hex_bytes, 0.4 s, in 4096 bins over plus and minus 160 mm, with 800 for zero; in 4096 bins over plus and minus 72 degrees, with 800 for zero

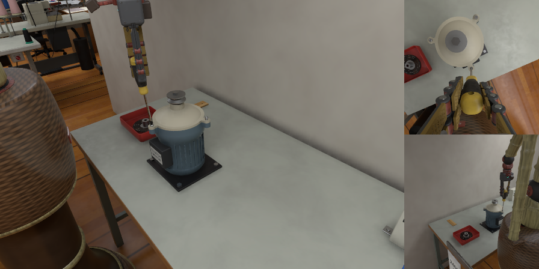R -172 260 698, 0 100 -1, 28 0 -96, 31. Base. Camera 623, -3 55 83, 100 5 0

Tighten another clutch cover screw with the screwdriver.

7FD7D58017F57FEB3CFFF800800800
